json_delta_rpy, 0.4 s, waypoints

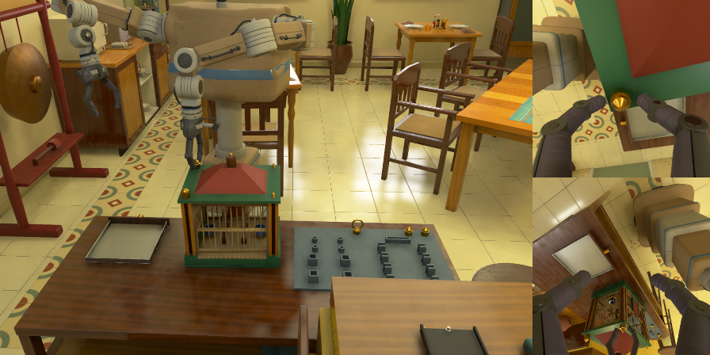R 325 -304 359, 7 24 -97, -96 26 0, 69, tips 0 -43 146, 0 42 147. L 402 55 252, 0 0 -100, 99 11 0, 35, tips 0 26 146, 0 -25 147. Base. Camera 1515 664 854, -84 -29 -47, -32 95 -1

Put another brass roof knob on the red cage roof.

{"right": {"position": {"x": 0.1, "y": 0.2, "z": 0.1}, "thumb": {"thumb_x": 0.0, "thumb_y": -0.3, "thumb_z": 0.0}, "index": {"index_x": 0.0, "index_y": 0.4, "index_z": 0.0}}, "left": {"position": {"x": -0.2, "y": 0.1, "z": 1.8}, "rotation": {"roll": 0.4, "pitch": 0.2, "yaw": 33.7}, "thumb": {"thumb_x": 0.0, "thumb_y": 0.7, "thumb_z": 0.0}, "index": {"index_x": 0.0, "index_y": -0.5, "index_z": 0.0}}, "base": {"forward": -0.1, "left": 0.0, "turn_left": 0.0}}
